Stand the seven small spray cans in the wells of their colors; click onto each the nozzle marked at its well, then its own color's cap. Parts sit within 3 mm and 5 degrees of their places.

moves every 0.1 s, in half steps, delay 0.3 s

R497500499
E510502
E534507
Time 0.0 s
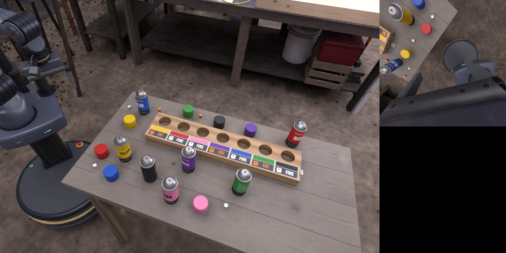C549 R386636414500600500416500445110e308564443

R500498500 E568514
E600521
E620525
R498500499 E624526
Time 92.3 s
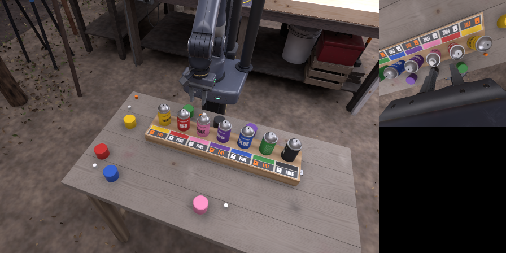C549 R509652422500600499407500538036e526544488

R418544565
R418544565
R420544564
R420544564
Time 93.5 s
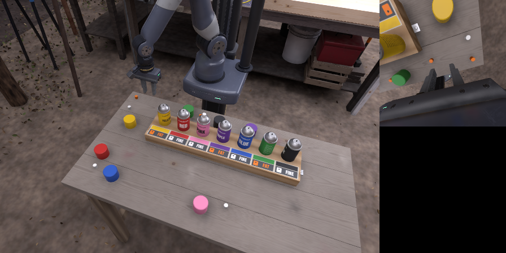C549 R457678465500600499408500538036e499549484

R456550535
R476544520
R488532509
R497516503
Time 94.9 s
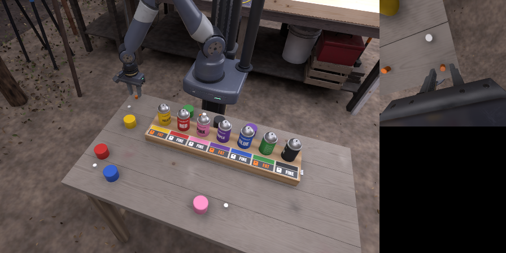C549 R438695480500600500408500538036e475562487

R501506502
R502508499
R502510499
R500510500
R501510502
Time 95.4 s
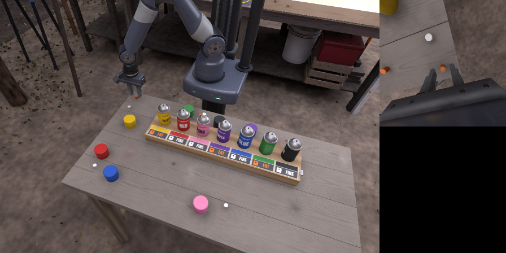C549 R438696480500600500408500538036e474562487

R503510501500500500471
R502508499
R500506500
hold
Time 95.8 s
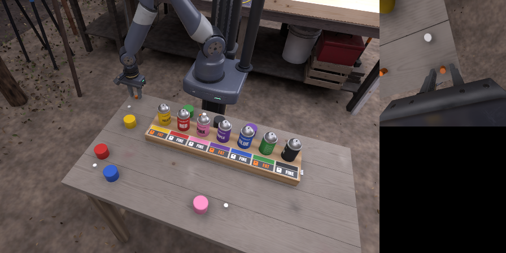C549 R439699480500600500408500538036e473563487

R500500500
hold
hold
hold
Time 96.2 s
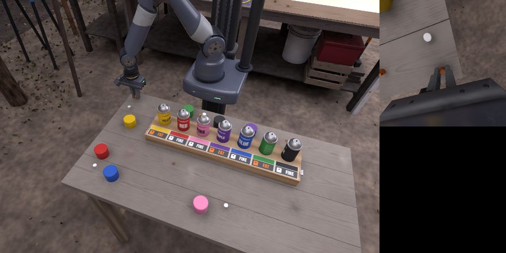C549 R439700480500600500408500538014e471564487

hold
R503482497
R509464490
R523450476
R534442461
R545440445
R552442436
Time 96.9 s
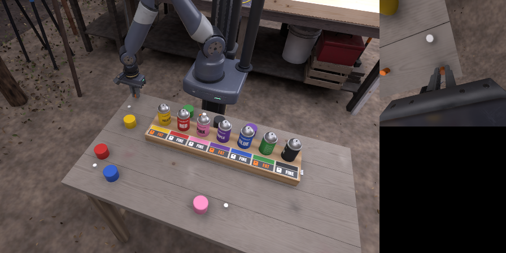C549 R439696479500600500408500538013e475562487

R554444435
R554446435
R553446433
R555444433
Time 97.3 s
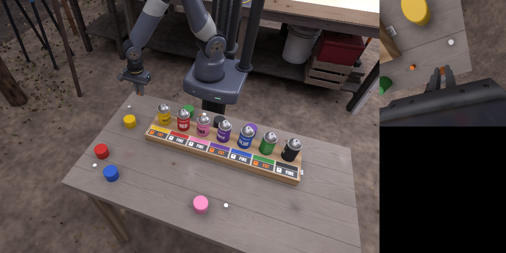C549 R448683468499600500408499538013e490553483

R554444435
R553444433
R554444431
R551450434
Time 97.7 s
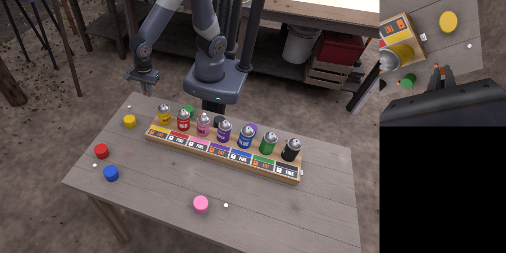C549 R460671453499600500408500538013e504548482

R547464440
R541482451
R524502469
R510518487
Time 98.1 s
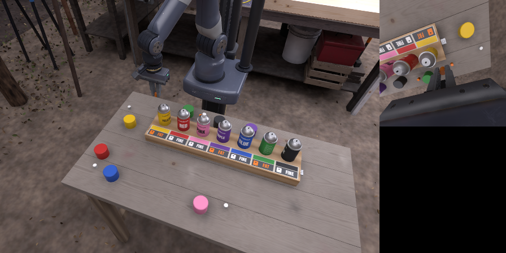C549 R471660439499600500407500538013e515545484

hold
R500504500500500500500
hold
hold
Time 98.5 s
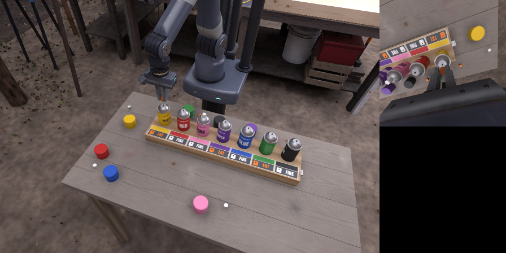C549 R477659431500600500408500538013e516546481

hold
hold
hold
R498500501
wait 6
R501510502
R500518500
R500518500
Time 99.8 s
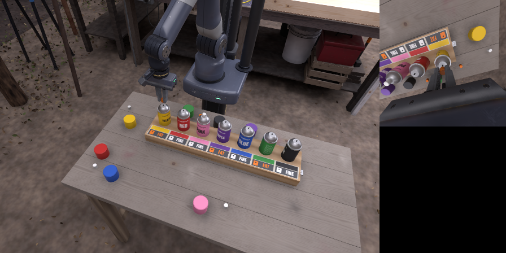C549 R477660431500600500408500538013e515546481

R500514500
R501514502
R498516501
R498522501
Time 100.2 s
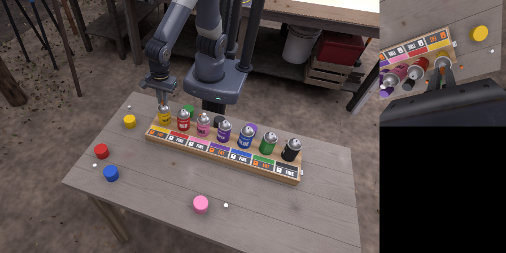C549 R477663431500600500408500538013e514546479

R500532500
R500530500
hold
hold
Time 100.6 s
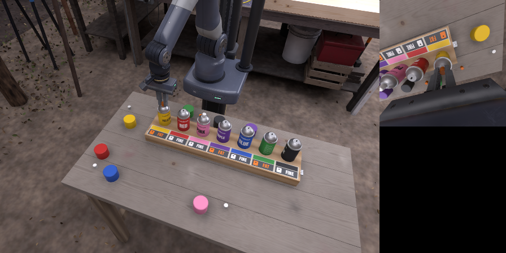C549 R477666431500600499408500538014e513547478

R499510503
R499502503502500499518
R499500503
R500498500500500500500
hold
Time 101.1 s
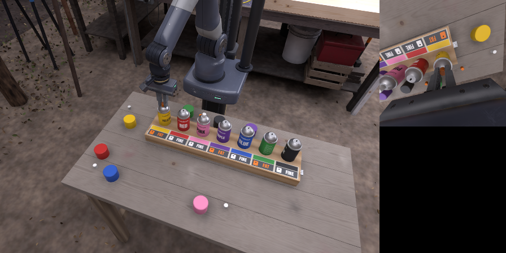C549 R477666431500600499408500538013e512547477

R501494502500500500504
R499474503
R493450505
R478432515
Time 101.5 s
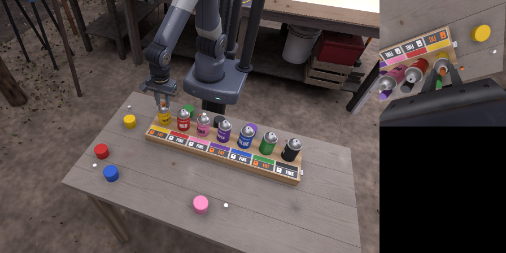C549 R477666431500600500408500538031e513547477

R461432526
R443470540
R429516548
R426548547
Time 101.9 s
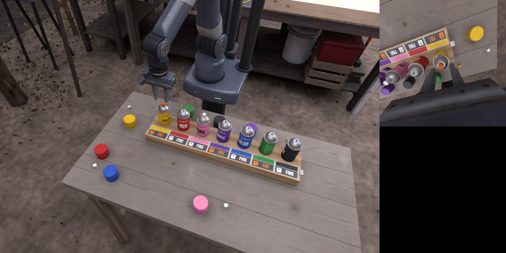C549 R475657432500600500408500538035e516545483

R432564547
R438570544
R439572542
R440574539
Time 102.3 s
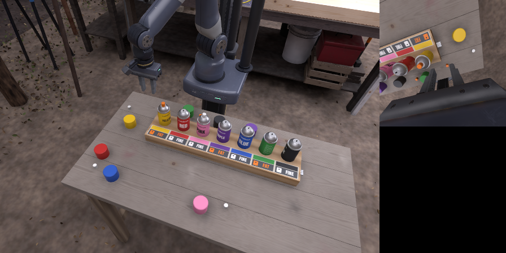C549 R461657442500600500408500538035e511546484

R441576541
R443574540
R442572538
R451564533
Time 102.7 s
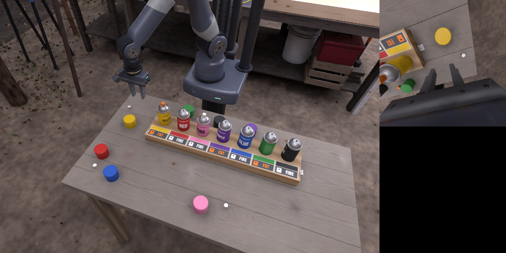C549 R448673451500600500408500538035e495552479

R463554526
R479542517
R490528508
R497512503
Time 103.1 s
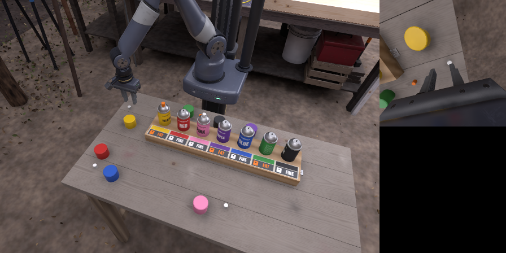C549 R436688459500600500408500538035e479561477

R501504502
hold
hold
hold
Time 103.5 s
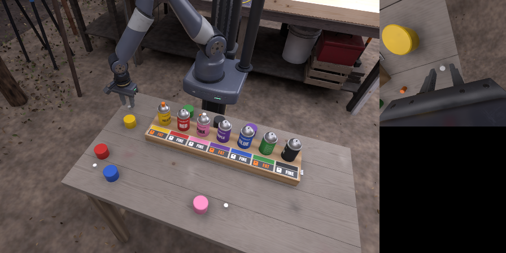C549 R432695462500600500408500538035e473565477

hold
R502498499
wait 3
R501502502
R501506502
R502508499
R502510499
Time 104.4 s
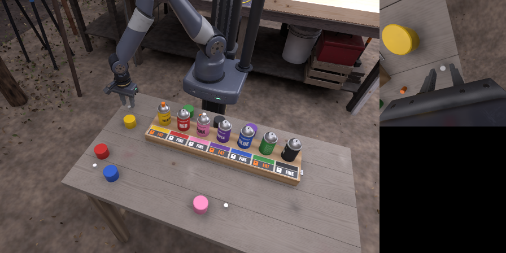C549 R432695461500600500408500538035e474565477

R500510500
R501510502
R501510502500500500471
R502508499
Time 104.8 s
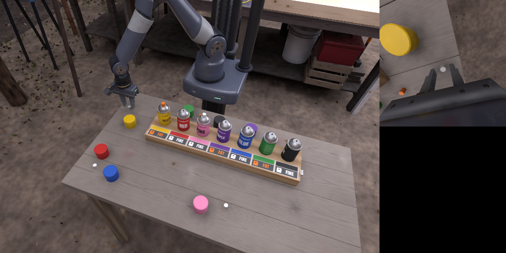C549 R433697461500600500408500538035e472566476

R500506500
hold
hold
R502484499
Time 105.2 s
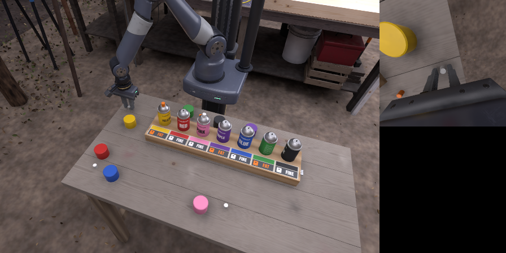C549 R433699461500600500408500538020e471568476

R504462499
R509438496
R517422493
R528414484
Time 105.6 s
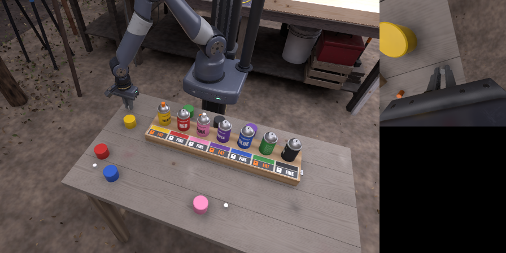C549 R433698461500600500408500538014e472567476

R540412477
R553416470
R564426466
R571440461
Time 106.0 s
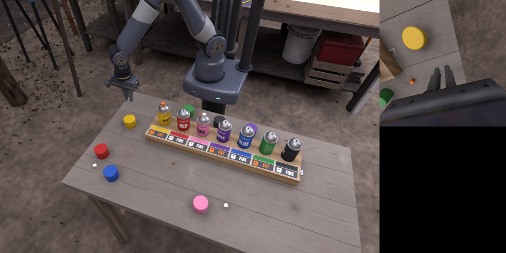C549 R436683459500600500408500538013e483558479

R577448456
R581458455
R583464454
R584470451
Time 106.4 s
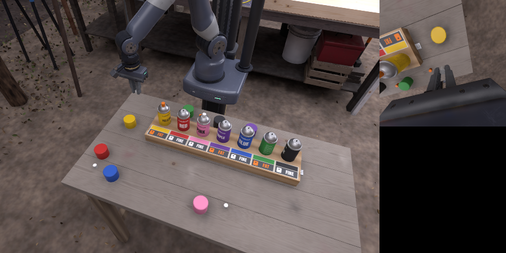C549 R449666452499600500408499538013e501549482

R586472450
R588474450
R586476450
R588482450
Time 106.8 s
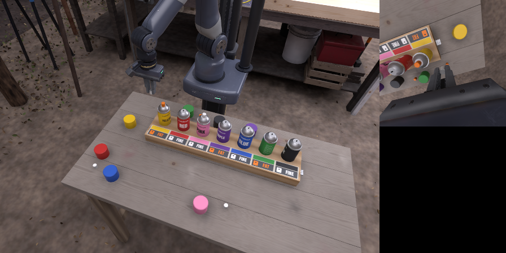C549 R467658441499600500408499538013e514545485

R584490451
R570510459
R550528469
R527534483
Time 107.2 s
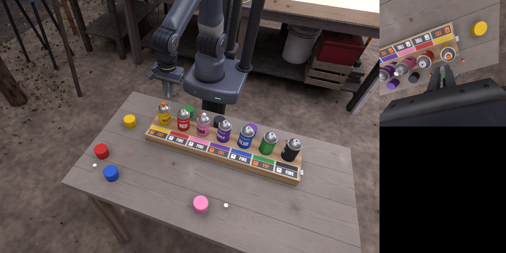C549 R486653431500600500408499538013e522544487

R510528494
R502514499
R500504500498500501500
hold
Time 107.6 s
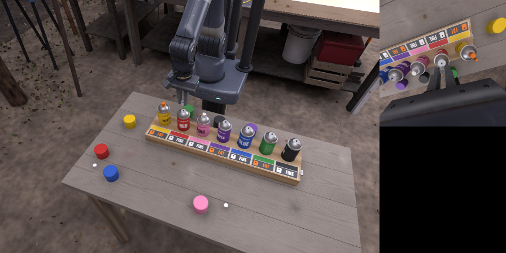C549 R498657424500600500408500538013e522545482

hold
hold
hold
R498500501
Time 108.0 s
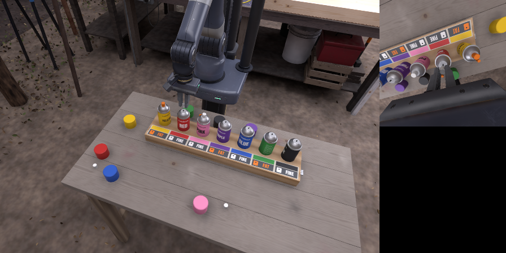C549 R498659423500600500408500538013e522545481

R496500501
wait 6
R500508500
R500518500
R501520502
R501516502
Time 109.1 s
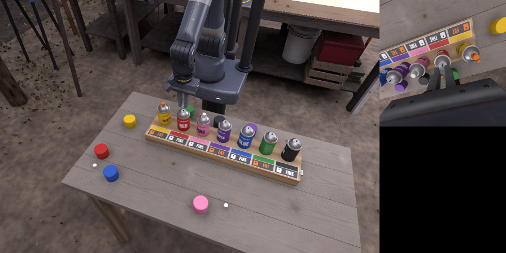C549 R498659423500600500408500538013e522545481

R499514503
R498514501
R498522501
R498530501
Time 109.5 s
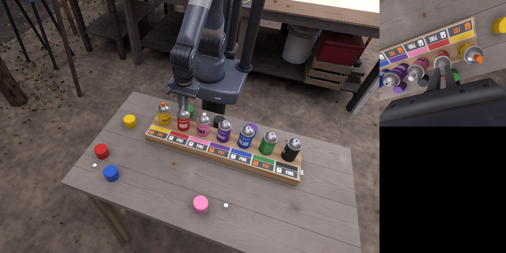C549 R498663423500600500408500538013e521546478

R498528501
hold
hold
R499510503
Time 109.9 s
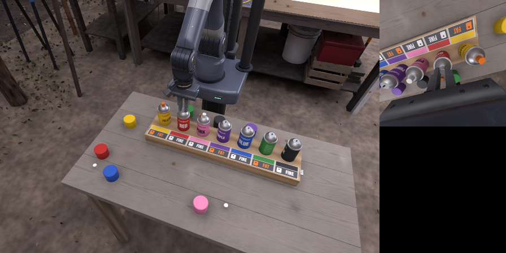C549 R498666423500600499407500538014e520546476

R499500503502500499518
R499498503
hold
hold
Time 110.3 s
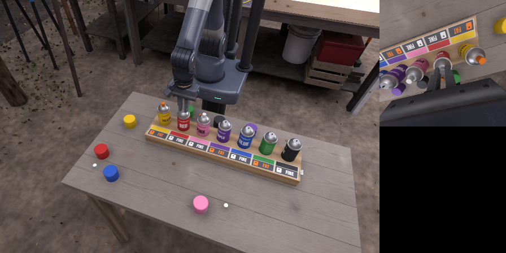C549 R498666423500600499407500538013e520546477

R500494500500500500504
R500472500
R496450506
R476446531
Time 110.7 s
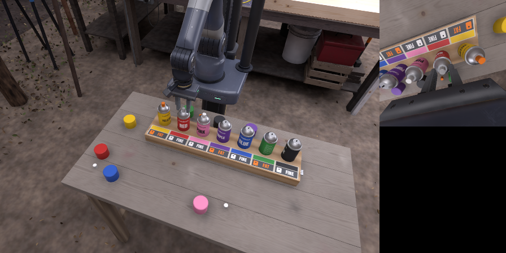C549 R498665423500600500407500538035e520546477

R453456555
R440490571
R434522578
R434542576
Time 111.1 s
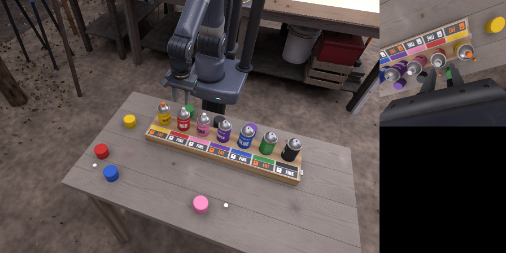C549 R494656428500600500407500538036e522544484

R434554576
R443568568
R450582559
R460594546
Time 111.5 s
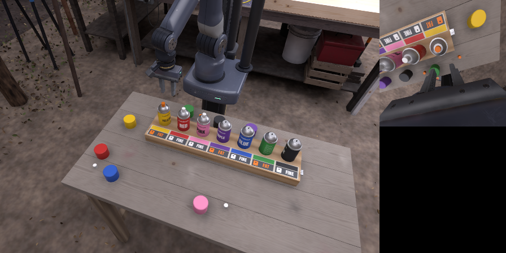C549 R481661444501600500407501538036e521544489

R472598533
R483592522
R492578512
R498556505
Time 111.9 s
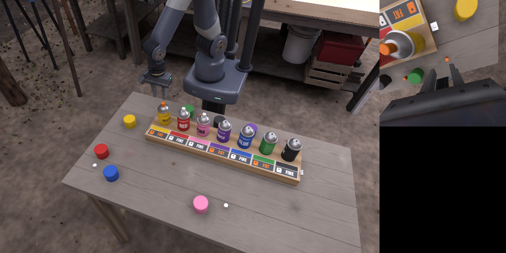C549 R471679456500600500408501538036e507547482

R499536503
R500516500
R500504500
hold
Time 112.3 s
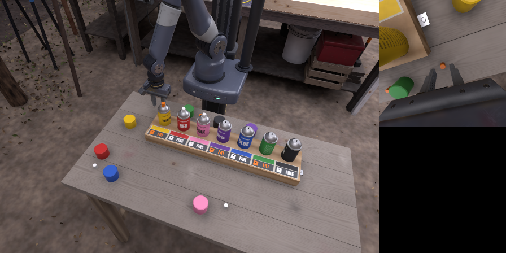C549 R469694458500600500407500538036e492555473

hold
hold
hold
R503500501
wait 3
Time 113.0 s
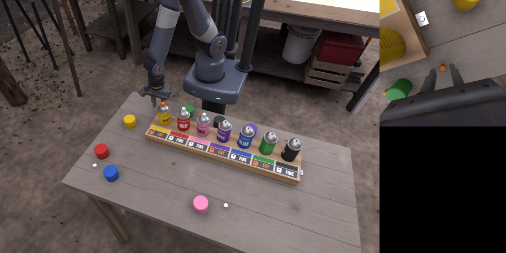C549 R469695458500600500408500538036e490556472

hold
R500506500
R500510500
R501510502
R501510502
R501512502
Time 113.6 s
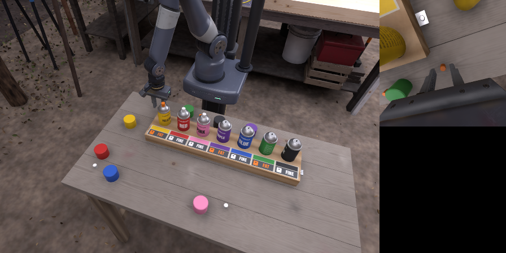C549 R469696458500600500408500538036e489557471

R500512500500500500471
R500508500
R500504500
R500502500
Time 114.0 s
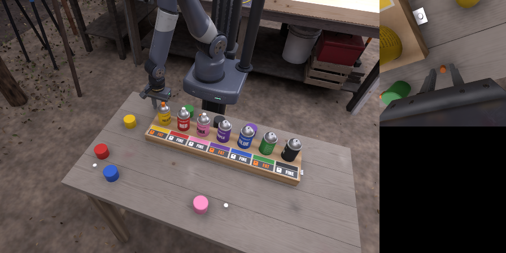C549 R469699458500600500407500538035e487558470

hold
hold
R500482500
R504460499
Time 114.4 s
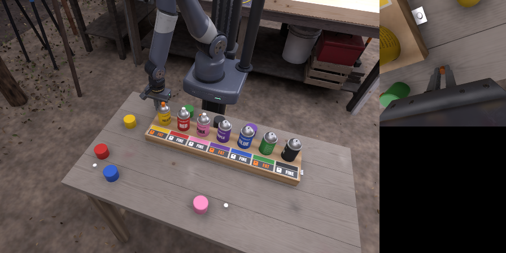C549 R469699458500600500407500538014e486559469

R511436496
R519418488
R532412478
R547412468
R559424459
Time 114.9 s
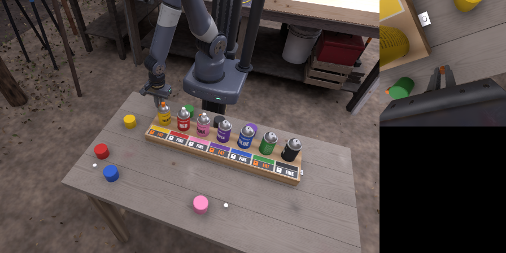C549 R470691457500600500407500538013e494554473

R569434451
R575446446
R581454444
R584464440
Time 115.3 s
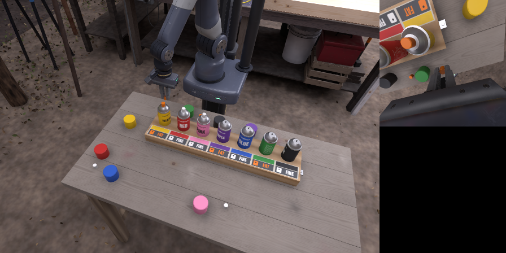C549 R480673450499600500407499538013e514545484

R585472438
R589476436
R589478436
R589482436
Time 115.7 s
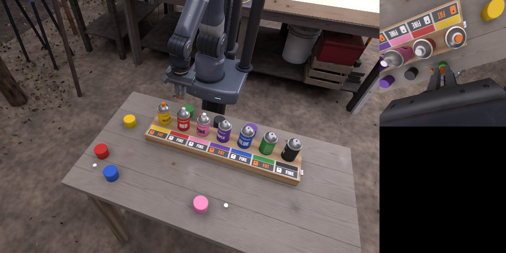C549 R497663438499600500407499538013e524543489

R588482439
R588482439497500499500
R587484437
R575498446
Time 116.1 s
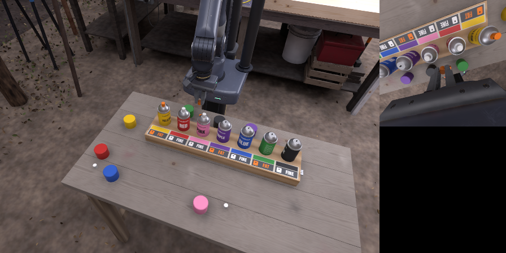C549 R516658424499600500407499538013e527544486

R557514460
R535524473
R514524488
R504516499
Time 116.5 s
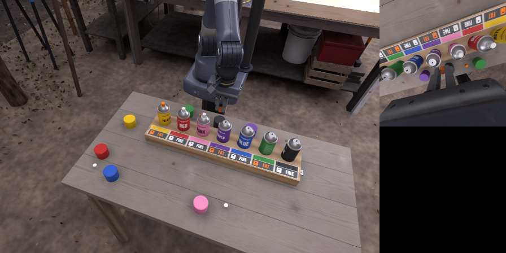C549 R534655412499600500407499538013e530545478

hold
hold
R498498501
hold
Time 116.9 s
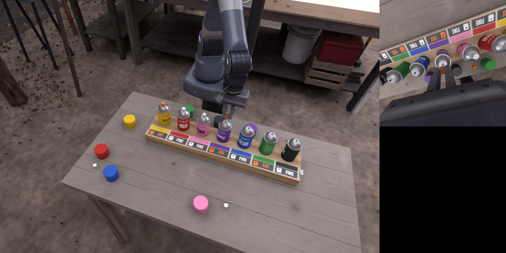C549 R539659408500600499407500538013e532547472

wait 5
R496500501
hold
hold
hold
R499508503
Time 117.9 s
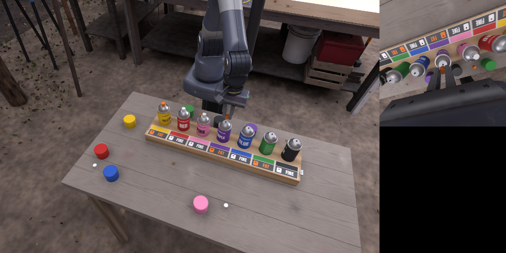C549 R538659408500600499407500538013e532547472

R497518503
R498520501
R498516501
R498512501
R498514501
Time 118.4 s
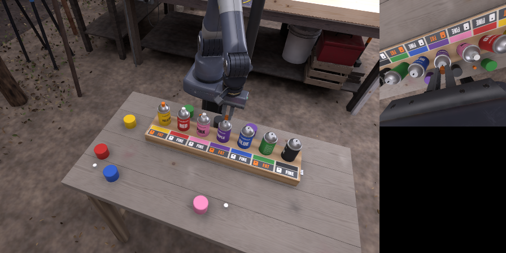C549 R538661408500600499407500538013e532547471

R499522503
R499530503
R498528501
hold
